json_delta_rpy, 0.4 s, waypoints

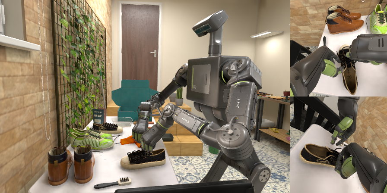R 395 -47 83, 11 9 -99, 45 89 13, 0, tips 17 37 107, 19 50 108, 7 45 63, -10 43 56, -22 42 51. L 381 22 103, -11 -42 -90, -96 -18 20, 6, tips 15 -32 124, 16 -61 125, 7 -44 74, -10 -40 66, -21 -39 60. Base. Camera 643 811 467, -29 -95 -13, -96 29 2

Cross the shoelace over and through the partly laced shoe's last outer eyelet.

{"right": {"position": {"x": -3.9, "y": 1.6, "z": -10.6}, "rotation": {"roll": 14.2, "pitch": 7.9, "yaw": -5.5}, "thumb": {"thumb_x": 1.1, "thumb_y": 9.8, "thumb_z": -5.5}, "index": {"index_x": 2.1, "index_y": -9.0, "index_z": -5.9}, "middle": {"middle_x": 0.0, "middle_y": -0.2, "middle_z": 0.1}, "ring": {"ring_x": -0.2, "ring_y": -1.1, "ring_z": 0.3}, "little": {"little_x": 0.3, "little_y": 0.0, "little_z": 0.1}}, "left": {"position": {"x": 0.0, "y": -0.3, "z": 0.0}, "grip": 0.05, "thumb": {"thumb_x": 0.0, "thumb_y": -0.2, "thumb_z": 0.0}, "index": {"index_x": -0.1, "index_y": 0.1, "index_z": 0.0}, "middle": {"middle_x": -0.1, "middle_y": 0.3, "middle_z": -0.3}, "ring": {"ring_x": -0.1, "ring_y": -0.1, "ring_z": 0.0}, "little": {"little_x": 0.3, "little_y": 0.1, "little_z": 0.0}}, "base": {"forward": 0.0, "left": 0.2, "turn_left": 0.0}}
